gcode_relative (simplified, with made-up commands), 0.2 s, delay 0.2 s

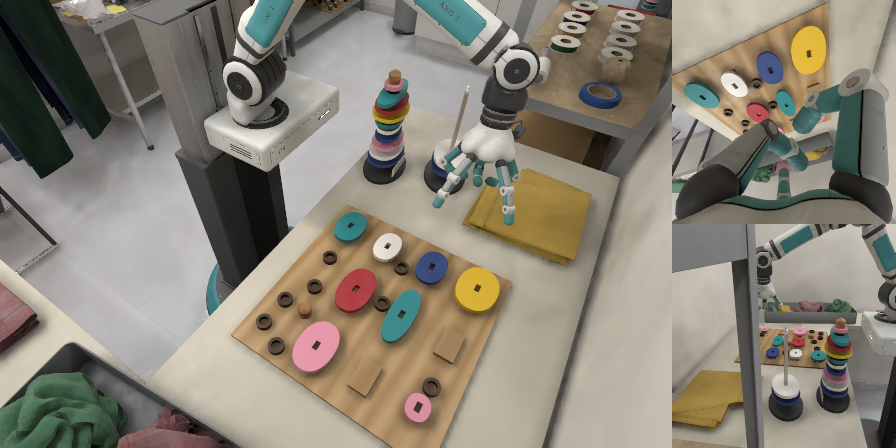R 623 15 258, 5 -26 -96, 27 -92 27, 150, tips 0 28 100, 26 -8 108, 65 90 134, -65 89 134, -26 -8 108. Base. Camera 719 -626 842, -37 54 -76, 83 56 0

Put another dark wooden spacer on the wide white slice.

G91 G1 X14.4 Y-41.4 Z-18.1 A-1.3 B-0.7 C-1.1 S150.3
